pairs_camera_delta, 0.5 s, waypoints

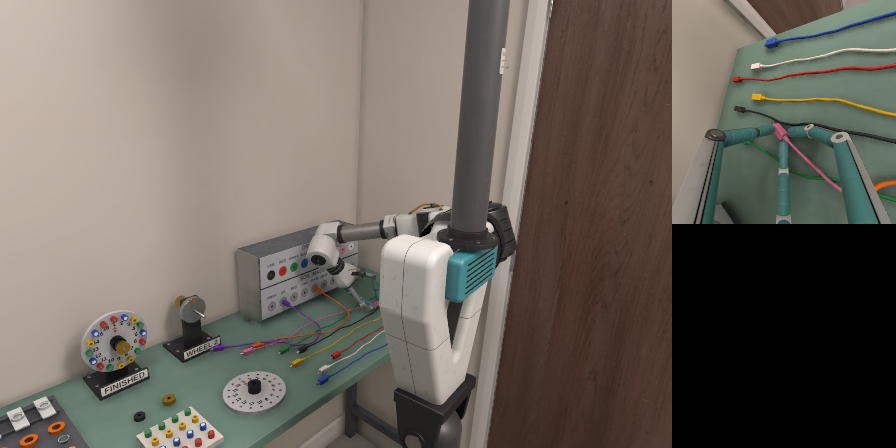R 126 270 1514, 59 64 49, -69 72 -10, 19, tips 0 -22 200, 11 6 199, -11 6 199. Base. Camera 716, 2 -96 -29

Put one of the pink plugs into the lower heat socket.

position x=+0 y=+1 z=+1 rotation rx=-0.1 ry=+0.0 rz=+0.0 grip=-19 thumb thumb_x=+0 thumb_y=+0 thumb_z=+0 index index_x=-18 index_y=-6 index_z=-4 middle middle_x=+15 middle_y=-4 middle_z=-2 | base forward=+0 left=+0 turn_left=+0.0
